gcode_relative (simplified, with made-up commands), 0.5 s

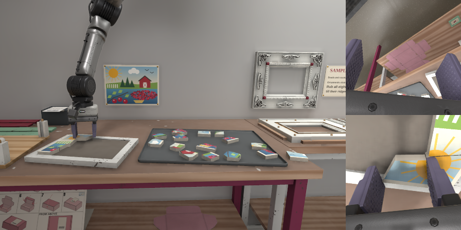R 188 -496 40, 0 0 -100, 86 -51 0, 55. L 525 -64 276, 0 0 -100, 0 -100 0, 94. Base. Camera 530 309 292, -68 -70 -21, -71 70 1

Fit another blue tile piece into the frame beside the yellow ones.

T1 G91 G1 X0.0 Y0.0 Z0.0 A0.0 B0.0 C-0.5 S59.7
